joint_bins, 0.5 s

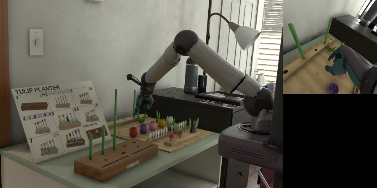R joints -25 54 -43 83 7 21 76, 707 -90 102, 33 12 -94, 35 -94 0, 10, tips 15 29 124, 16 64 126, 6 43 74, -10 40 66, -21 39 59. Torso joints 613. Base. Camera -331 1245 495, 60 -78 -17, -79 -61 5

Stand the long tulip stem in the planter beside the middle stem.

190 153 154 57 133 150 98 26 128 128 128 128 128 128 128 128 128 128 128 128 128 128 128 128 128 128 128
